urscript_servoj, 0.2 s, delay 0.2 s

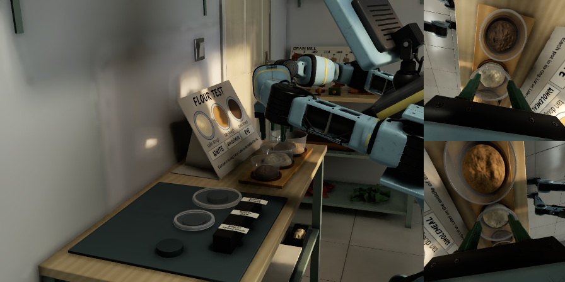R joints 135 37 -90 87 105 -92 -44, 569 -182 932, -3 14 -99, -100 -9 1, 58. L joints 137 -1 -93 65 -74 85 161, 561 -79 927, 2 -14 -99, 100 9 0, 58. Torso joints 302. Base. Camera -27 1339 1370, 48 -83 -28, -87 -50 -3
servoj([2.3578, 0.6448, -1.5657, 1.5202, 1.8340, -1.6072, -0.7654]) # right
rq_move(121) # right
servoj([2.3876, -0.0169, -1.6177, 1.1271, -1.3000, 1.4918, 2.8031]) # left
rq_move(120) # left
set_torso([0.302])
set_base([0.000, 0.000, 0.0000])

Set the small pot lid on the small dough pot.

servoj([2.3712, 0.6403, -1.5540, 1.5065, 1.8432, -1.6288, -0.7682]) # right
servoj([2.4028, -0.0189, -1.6066, 1.1151, -1.2900, 1.5096, 2.7965]) # left
